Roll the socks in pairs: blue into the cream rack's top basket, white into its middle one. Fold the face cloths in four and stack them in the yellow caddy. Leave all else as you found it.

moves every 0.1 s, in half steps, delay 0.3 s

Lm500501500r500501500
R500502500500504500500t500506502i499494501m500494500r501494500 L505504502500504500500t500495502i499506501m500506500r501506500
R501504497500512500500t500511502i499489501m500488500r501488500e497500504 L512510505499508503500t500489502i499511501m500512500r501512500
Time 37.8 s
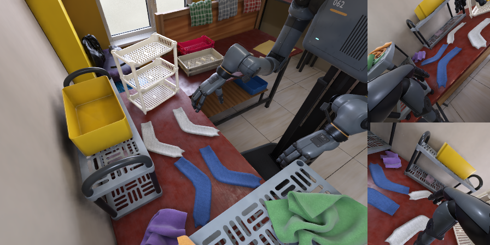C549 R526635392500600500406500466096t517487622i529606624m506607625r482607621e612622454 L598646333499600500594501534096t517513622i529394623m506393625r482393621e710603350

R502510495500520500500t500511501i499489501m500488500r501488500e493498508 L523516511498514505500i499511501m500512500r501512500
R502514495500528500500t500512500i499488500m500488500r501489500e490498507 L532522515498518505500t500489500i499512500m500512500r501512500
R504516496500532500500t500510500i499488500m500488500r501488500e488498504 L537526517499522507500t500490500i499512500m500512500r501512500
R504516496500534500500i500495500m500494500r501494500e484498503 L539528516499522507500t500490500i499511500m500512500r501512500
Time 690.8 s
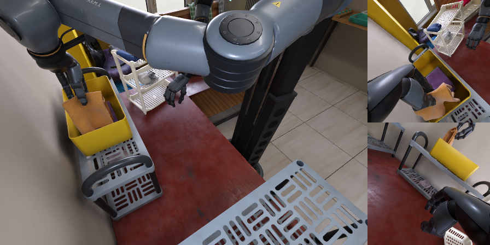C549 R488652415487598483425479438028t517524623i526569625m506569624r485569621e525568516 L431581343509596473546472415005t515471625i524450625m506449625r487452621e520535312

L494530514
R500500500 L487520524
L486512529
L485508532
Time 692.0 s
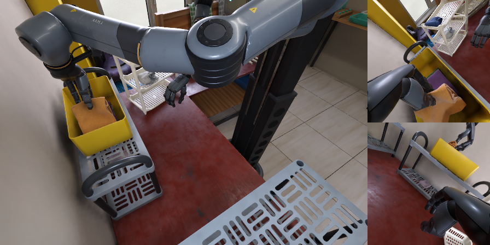C549 R488652415487598483425479438028t517524623i526569625m506569624r485569621e525568516 L425594354509595472545471416005t515471625i524450625m506449625r487452621e514540322

hold
hold
L497504504
L495508509
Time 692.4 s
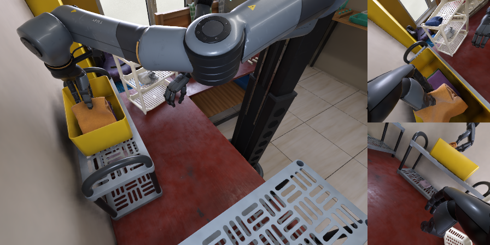C549 R488652415487598483425479438028t517524623i526569625m506569624r485569621e525568516 L425594354509596472545471416005t515471625i524450625m506449625r487452621e514539322

L493512517
L490516521
L488520521
L489520523
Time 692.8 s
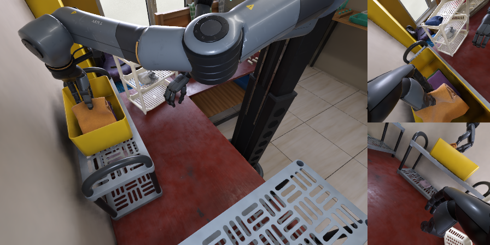C549 R488652415487598483425479438028t517524623i526569625m506569624r485569621e525568516 L424596355509596472546471416005t515471625i524450625m506449625r487452621e514539323

L490522521498500501500
L491522518496500500500
L492524520
L492522520496502500500
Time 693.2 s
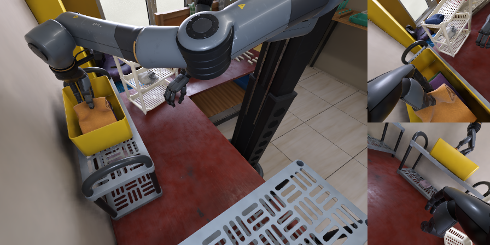C549 R488652415487598483425479438028t517524623i526569625m506569624r485569621e525568516 L422600360509595472545471416005t515471625i524450625m506449625r487452621e511540328

L494520514493502499500
L494514510
L496506506497500499500
hold
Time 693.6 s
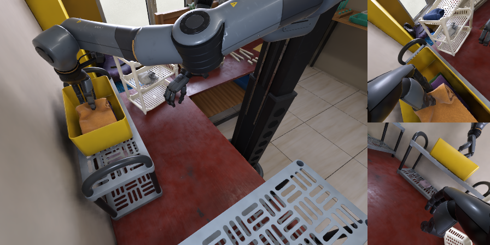C549 R488652415487598483425479438028t517524623i526569625m506569624r485569621e525568516 L420605364510594468545468417005t515471625i524450625m506449625r487452621e509541335

hold
hold
hold
L499498503504500503500
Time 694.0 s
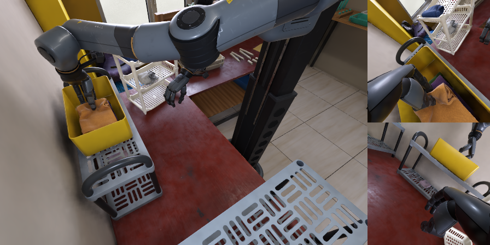C549 R488652415487598483425479438028t517524623i526569625m506569624r485569621e525568516 L419606365510594467544466417005t515471625i524450625m506449625r487452621e508541338

L496494506506500504500t503480494i499506497m500502498r500495501
L496494506508498503500t502494498i501489502m500489500r499485501
L496496506507498501500t502507499i502480501m500482500r498473502
L496498506507500501500t502512499i502478500m500479500r498480500
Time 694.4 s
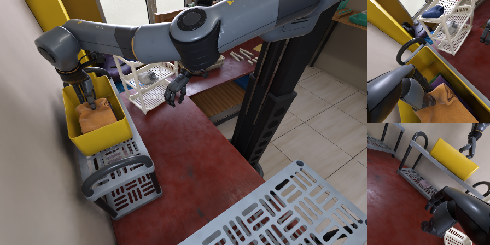C549 R488652415487598483425479438028t517524623i526569625m506569624r485569621e525568516 L419606365509594468545468417005t515471625i524450625m506449625r487452621e508541338

L495496509508500503500t501514499i502480498m500484498r499491499
L497496508508500503500t500507500i501491499m500493499r500496498
L496496506508500503500t500502500i500498499r500497499
L496498506508500503500i500502500
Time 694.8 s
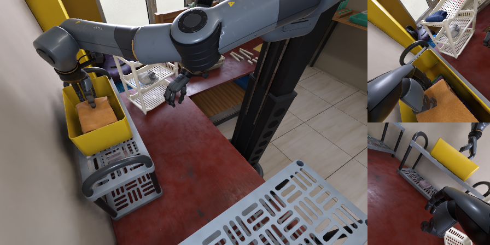C549 R488652415487598483425479438028t517524623i526569625m506569624r485569621e525568516 L418605367508596474546473415031t517477624i526430626m506429625r485428622e508541337

L496498506508500503500t500499500
L496498506508500503500i500501500
L496498506508500503500
L496496506508500503500
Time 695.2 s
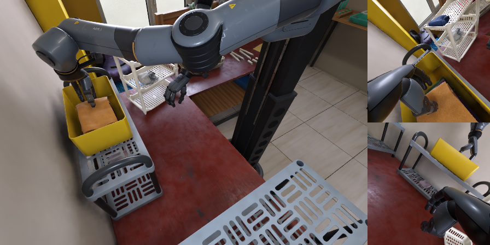C549 R488652415487598483425479438028t517524623i526569625m506569624r485569621e525568516 L417604369506598479546479414040t517482624i526425625m506425624r485426621e509542337

L496496506506498504500
hold
hold
hold
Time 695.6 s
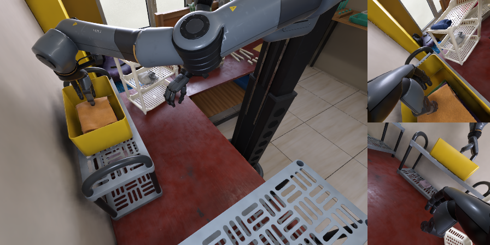C549 R488652415487598483425479438028t517524623i526569625m506569624r485569621e525568516 L416604371504599486547486413039t517481624i526426625m506425624r485425621e509543336

L498490501503502501500
L498478501505502502500
L500464500505500502500
L500456500505498502500
L502452499506500504500
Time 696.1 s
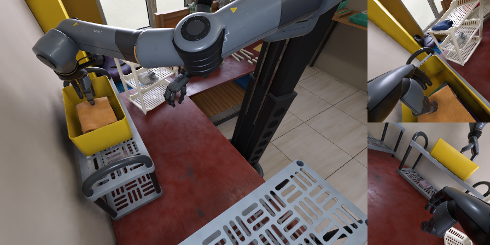C549 R488652415487598483425479438028t517524623i526569625m506569624r485569621e525568516 L416603371503599487547487413039t517481624i526426625m506425624r485425621e509543336

L503452496506500504500
L505452493505500502500
L508454489e507484474
L510454484503500501500e507482470
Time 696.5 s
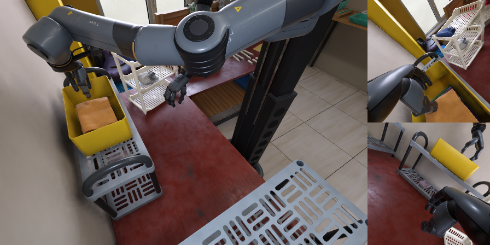C549 R488652415487598483425479438028t517524623i526569625m506569624r485569621e525568516 L416594371501600491547491412039t517481624i526426625m506425624r485425621e510541332

L512456483504500503500
L514458480
L516462479502500499500
L514470482502500499500
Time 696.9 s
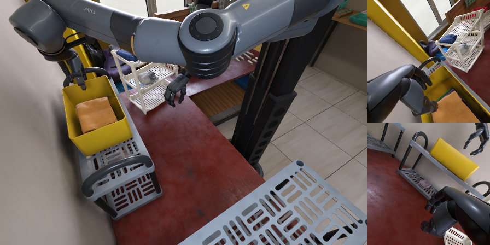C549 R488652415487598483425479438028t517524623i526569625m506569624r485569621e525568516 L418583368499600494547495412039t517481624i526426625m506425624r485425621e513538324

L509478487
L505490493
hold
L500500500
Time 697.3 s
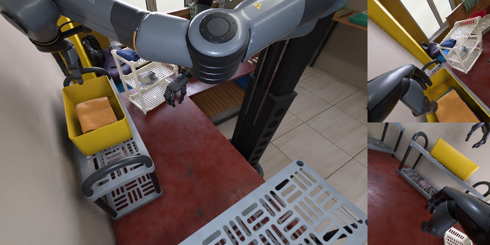C549 R488652415487598483425479438028t517524623i526569625m506569624r485569621e525568516 L420576365498600495548496412039t517481624i526426625m506425624r485425621e515537320

hold
hold
Le500516509
Le500532518
Le499538525
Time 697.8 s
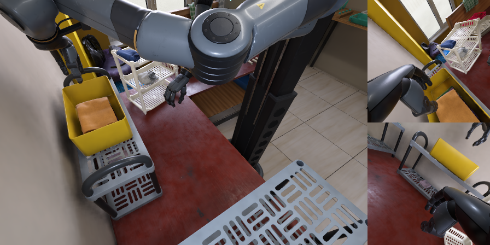C549 R488652415487598483425479438028t517524623i526569625m506569624r485569621e525568516 L421575364499600495548496412039t517481624i526426625m506425624r485425621e515537319

Le500536527
hold
hold
hold
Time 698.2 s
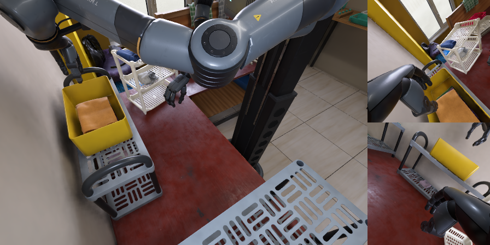C549 R488652415487598483425479438028t517524623i526569625m506569624r485569621e525568516 L421575364499600495548497412039t517481624i526426625m506425624r485425621e515544324

L511500481t500503500i500497500m500497500r500496500
L523500462
L538500441500498500500t500503500r500497500
L548500425500496500500
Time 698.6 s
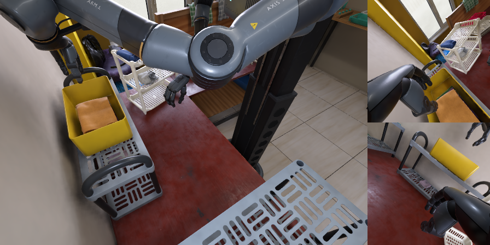C549 R488652415487598483425479438028t517524623i526569625m506569624r485569621e525568516 L421575364499600495548496412039t517481624i526426625m506425624r485425621e516545323

L551502419502494499500
L551502419502494499500
L551502419500494500500
L550502420499494498500
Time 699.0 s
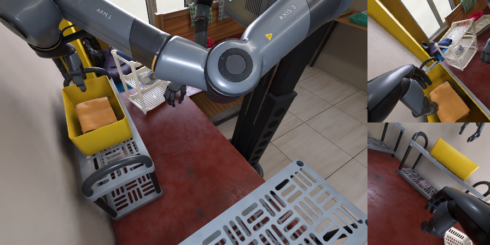C549 R488652415487598483425479438028t517524623i526569625m506569624r485569621e525568516 L428575352498600495549496413045t517484624i526423625m506422624r485422621e523548316

L549502418499494498500
L549502418499492498500
L551504417500492500500
L549504418502492499500
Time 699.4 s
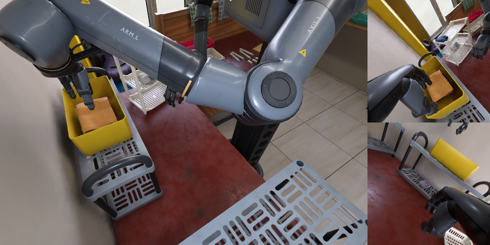C549 R488652415487598483425479438028t517524623i526569625m506569624r485569621e525568516 L440575335498600495553497415045t517484624i526423625m506422624r485422621e535551305

L549506418501492497500
L549508418499490498500
L548512421500488500500
L550514422500488500500
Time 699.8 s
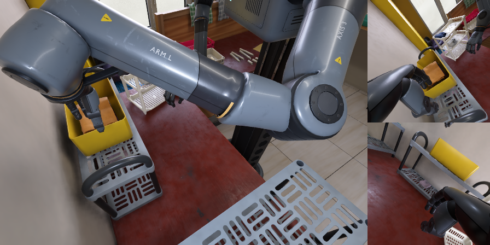C549 R488652415487598483425479438028t517524623i526569625m506569624r485569621e525568516 L452576315499600496558497419045t517484624i526423625m506422624r485422621e550552297

L550518422498488501500
L550520420498486501500
L548522421500486500500
L546524422500486500500
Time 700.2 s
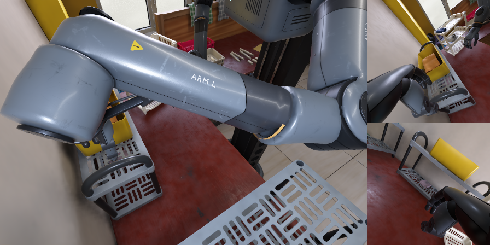C549 R488652415487598483425479438028t517524623i526569625m506569624r485569621e525568516 L463579297499600495565497424045t517484624i526423625m506422624r485422621e563552293

L543528421500484500500
L541530420501484502500
L537530417501484502500
L533532417498484501500
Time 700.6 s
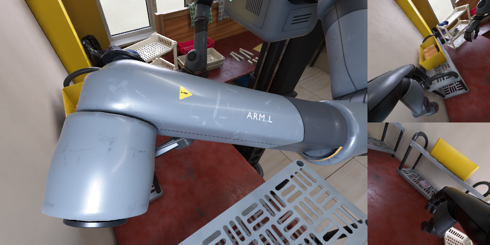C549 R488652415487598483425479438028t517524623i526569625m506569624r485569621e525568516 L472583282498600495572498431045t517484624i526423625m506422624r485422621e570551292

L528536417498484501500
L525542419500484500500
L519546421500484500500
L514548424500484500500
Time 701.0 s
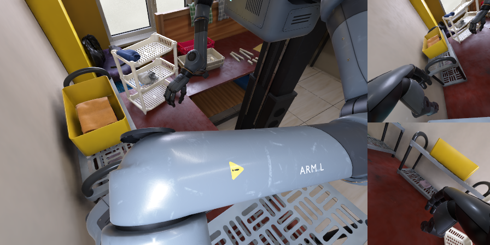C549 R488652415487598483425479438028t517524623i526569625m506569624r485569621e525568516 L480589264498600495580499440045t517484624i526423625m506422624r485422621e575551292

L510540439500486500500
L506530457498490501500
L502514477498494501500
hold
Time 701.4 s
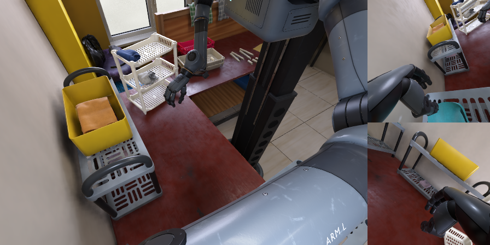C549 R488652415487598483425479438028t517524623i526569625m506569624r485569621e525568516 L485599247498600496587500450045t517484624i526423625m506422624r485422621e571551292

hold
hold
L500504496
L500508491
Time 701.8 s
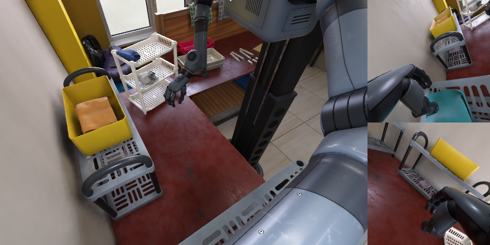C549 R488652415487598483425479438028t517524623i526569625m506569624r485569621e525568516 L485603241498600496589500454045t517484624i526423625m506422624r485422621e568551292

L498514487501498497500
L497518486
L498522483501498497500
L499522485501498497500
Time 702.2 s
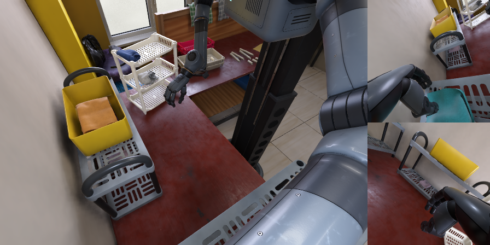C549 R488652415487598483425479438028t517524623i526569625m506569624r485569621e525568516 L485604240498600496589500455045t517484624i526423625m506422624r485422621e565551292

L497522490501500497500
L496524493501500497500
L499520494
L499514498
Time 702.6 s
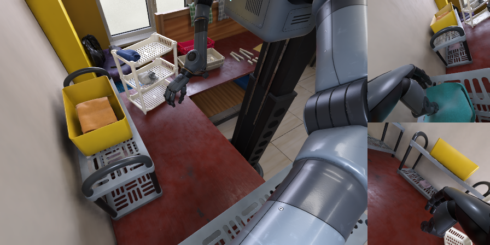C549 R488652415487598483425479438028t517524623i526569625m506569624r485569621e525568516 L485608237500600497590498456045t517484624i526423625m506422624r485422621e560549293

L500510500
Lt499500500i500499500
hold
Lm500499501
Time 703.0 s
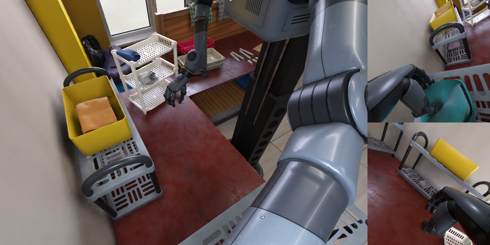C549 R488652415487598483425479438028t517524623i526569625m506569624r485569621e525568516 L485612236501600497590498456045t517484623i526423625m506423624r485422621e554548294

L502508499t499497500i500502500m500502501r500502500
L504506498t499495500i500505500m500504500r500505500
L503506496t500495500m500505500
L503506496t500495500i500505500m500505500r500505500
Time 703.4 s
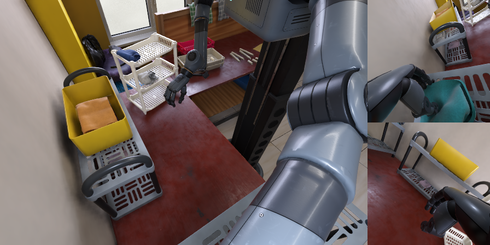C549 R488652415487598483425479438028t517524623i526569625m506569624r485569621e525568516 L485612236501600497590498456045t517485623i526422625m506423624r485422621e554548294

Lt500496500i500505500m500504500r500505500
L502506499t500496500m500504500
L502506499t500496500i500505500m500505500r500504500
L502506499t500495500i500505500r500504500
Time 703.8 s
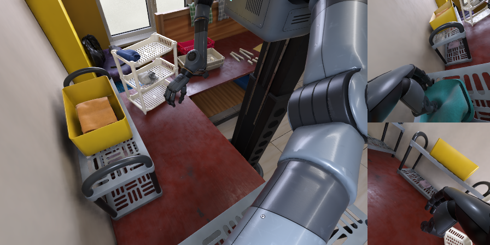C549 R488652415487598483425479438028t517524623i526569625m506569624r485569621e525568516 L485612235501600497590497456035t517481624i526429625m506429624r485428621e554548294

L502506499t500495500m500504500r500504500
L502506499t500494500i500505500m500504500r500504500
L502506499t500494500i500505500m500504500r500504500
L502506499t500494500i500505500m500504500r500504500
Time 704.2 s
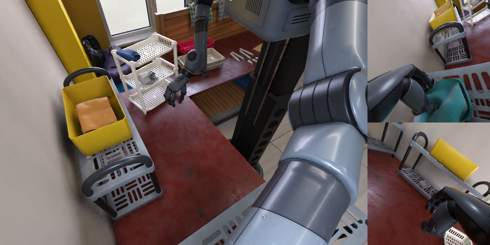C549 R488652415487598483425479438028t517524623i526569625m506569624r485569621e525568516 L486612235501600497590497456029t517479624i525434625m506433624r486433621e554548294

L502506499t500493499i500505500m500504500r500504500
L502506499t500493499i500505500m500504500r500504500
Lt500493500i500505500m500504501r500504500
L502506499t500495500i499505500m500504500r500504500
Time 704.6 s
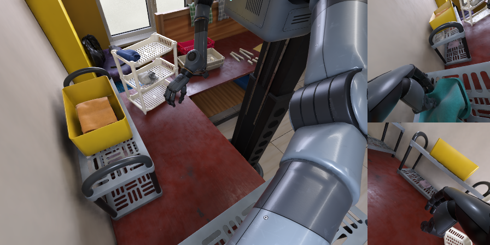C549 R488652415487598483425479438028t517524623i526569625m506569624r485569621e525568516 L486612235501600497590497456019t517474624i525439625m506438624r486437621e554548294

Lt500495500i499506500m500505500r500505500
Lt500493500i499506500m500505500r500505500
Li499506499m500505500r500505500
Lt500497500i499506499m500505500r500505500
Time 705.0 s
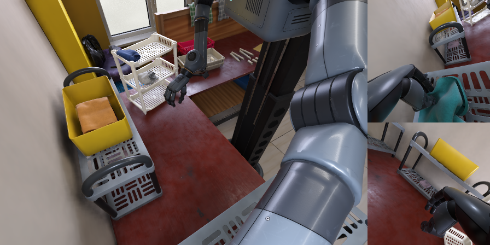C549 R488652415487598483425479438028t517524623i526569625m506569624r485569621e525568516 L487612234501600497590497456008t516469624i524445625m506444625r487443621e555548293

Lt500498499m500506500r500505500
Lt501493498i500503499m500501499r500505500
Lt501484496i499506498m500503498
L502504499t502477493i499509496m500504497
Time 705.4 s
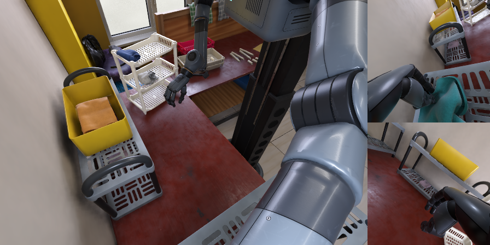C549 R488652415487598483425479438028t517524623i526569625m506569624r485569621e525568516 L487612235501600497590497456003t516468625i524449625m506448625r487448621e555548294

L503494501t503474491i499512495m500505497
L501482502
L504470503
L504460504t503477492
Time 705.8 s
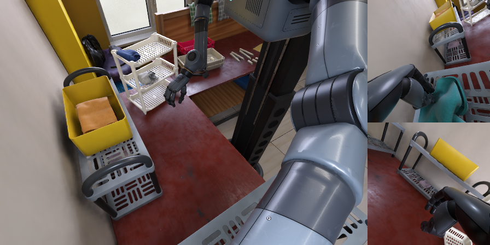C549 R488652415487598483425479438028t517524623i526569625m506569624r485569621e525568516 L487611235501600497590497456001t516466624i524449625m506449625r487452621e556548293

L508456507502502499500
L509456509
L508460512504504498500
L507462514504506498500
